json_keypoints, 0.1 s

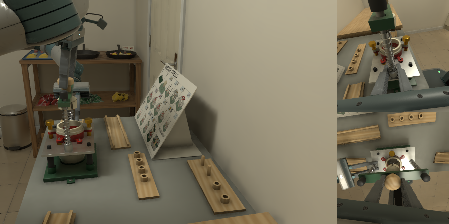R 462 -1 1084, -16 5 -99, -25 -97 0, 46. L 461 94 916, -1 -83 -56, -100 1 0, 24. Base. Camera 536 -932 1326, 25 90 -35, 97 -25 4
{"right": {"points": [481.3, -7.0, 1202.3, 469.8, 30.6, 1084.2, 453.4, -33.5, 1084.0]}, "left": {"points": [462.5, 194.3, 982.4, 439.5, 94.8, 915.7, 483.3, 94.2, 915.8]}, "base": [0.0, 0.0, 0.000]}

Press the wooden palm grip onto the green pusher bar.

{"right": {"points": [482.0, -7.4, 1190.8, 468.8, 23.3, 1072.6, 455.9, -27.2, 1072.4]}, "left": {"points": [462.5, 194.4, 982.5, 444.5, 94.9, 915.8, 478.4, 94.4, 915.9]}, "base": [-0.1, 0.0, 0.000]}
